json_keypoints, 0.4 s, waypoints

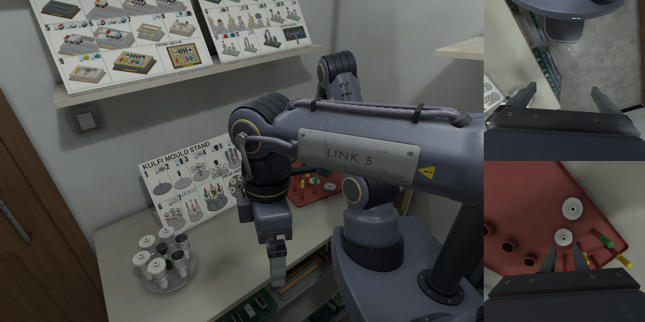R 51 -613 90, 0 1 -100, 41 91 1, 31. L 376 24 376, 0 0 -100, 0 100 0, 110. Base. Camera 424 317 727, -5 -86 -51, -99 11 -9
{"right": {"points": [50.8, -614.1, 210.4, 40.6, -636.5, 90.2, 61.7, -590.0, 90.6]}, "left": {"points": [376.3, 23.7, 496.4, 376.1, 88.8, 376.5, 376.1, -41.2, 376.4]}, "base": [0.0, 0.0, 0.000]}

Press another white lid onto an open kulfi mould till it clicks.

{"right": {"points": [50.2, -614.5, 175.6, 39.6, -637.5, 55.5, 60.4, -590.8, 55.6]}, "left": {"points": [376.6, 23.8, 496.3, 376.5, 88.9, 376.3, 376.5, -41.1, 376.2]}}
